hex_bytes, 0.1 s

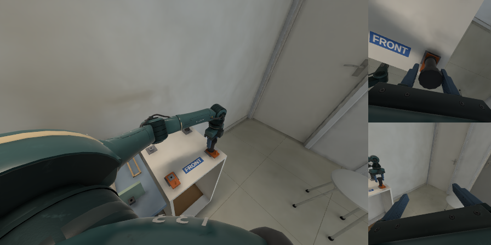R 474 266 -136, 33 12 94, 89 -38 -26, 110. L 158 528 468, 1 100 -2, 68 1 73, 53. Base. Head 33 39. Camera 1333, 0 63 78, 100 0 0

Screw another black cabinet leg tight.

8008008008008008000007FF80080080380D6BF84F800800800800800
